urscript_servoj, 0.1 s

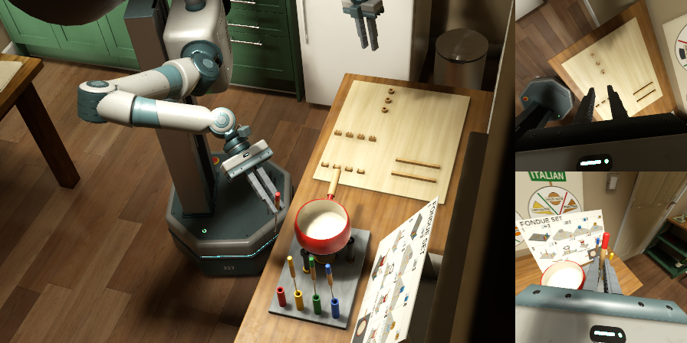R joints 48 134 -53 124 57 -49 78, 342 -793 321, 51 -67 -53, -80 -60 -1, 11. L joints 116 7 -95 83 -71 82 125, 615 -90 270, 15 -13 -98, 75 -63 20, 30. Torso joints 622. Base. Camera 519 -1809 1588, -14 66 -74, 99 6 -13
servoj([0.8433, 2.3307, -0.9295, 2.1593, 1.0007, -0.8633, 1.3611]) # right
rq_move(233) # right
servoj([2.0254, 0.1303, -1.6652, 1.4527, -1.2333, 1.4261, 2.1801]) # left
rq_move(195) # left
set_torso([0.622])
set_base([0.000, 0.000, 0.0000])

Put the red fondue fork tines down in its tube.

servoj([1.0325, 2.3021, -1.1841, 2.0181, 0.7700, -0.5942, 1.2765]) # right
rq_move(255) # right
servoj([2.0251, 0.1297, -1.6656, 1.4515, -1.2336, 1.4265, 2.1794]) # left
set_base([0.000, 0.000, 0.0003])
